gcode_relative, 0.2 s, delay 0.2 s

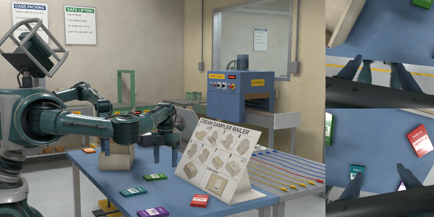R 504 -265 936, -1 0 -100, 44 -90 0, 76. L 356 52 929, 3 0 -100, -10 -99 0, 79. Base. Camera -130 -1492 1327, 45 88 -13, 89 -45 -1

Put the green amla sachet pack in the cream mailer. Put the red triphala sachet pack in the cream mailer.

T1 G91 G1 X28.4 Y-46.4 Z-7.2 A0.4 B0.4 C8.5 S80.7
T2 G91 G1 X42.0 Y-32.1 Z-0.3 A-0.6 B-3.7 C-0.3 S79.0
